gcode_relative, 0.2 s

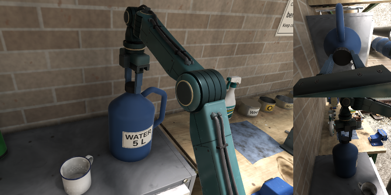R 504 22 271, 1 0 -100, -98 -18 -1, 50. Camera -43 244 548, 78 -40 -47, -42 -91 7

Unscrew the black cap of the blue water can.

G91 G1 X0.6 Y0.4 Z-1.5 A0.0 B0.0 C0.0 S40.5
